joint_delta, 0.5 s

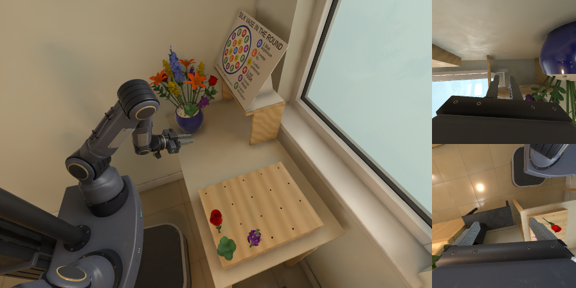R joints 34 -13 20 82 -16 104 -20, 283 -377 409, 0 0 -100, 0 100 0, 110. L joints -17 52 -56 145 -11 -79 14, 421 352 80, 88 28 -40, -25 96 13, 21. Torso joints 517. Base. Camera 458 -298 806, 8 63 -77, 98 -20 -6

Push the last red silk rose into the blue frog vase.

R500500500501500499500500 L376527580504507545478500 B500500500
